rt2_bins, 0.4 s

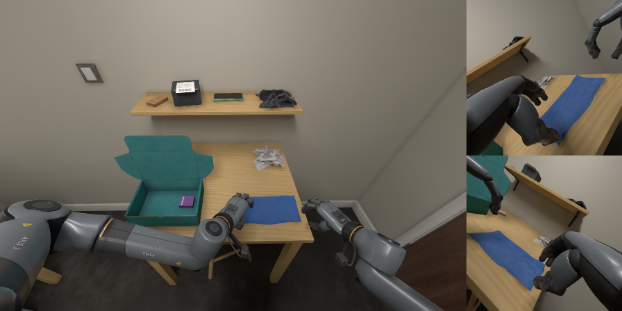R 452 -272 876, 38 25 -89, 86 25 44, 29, tips 16 24 124, 26 70 124, 6 70 124, -15 70 121. L 459 -41 881, 31 -24 -92, -84 38 -38, 61, tips 17 -8 123, 27 -85 125, 6 -85 125, -16 -85 121. Base. Head 0 42. Camera 134 0 1460, 74 0 -67, 0 -100 0

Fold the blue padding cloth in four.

0 128 128 128 128 128 128 177 128 128 128 128 128 128 128 128 128 128 128 128 138 111 130 140 138 88 89 128 128 128 128 128 128 128 128 128 128 128 128 128 128 128 128 128
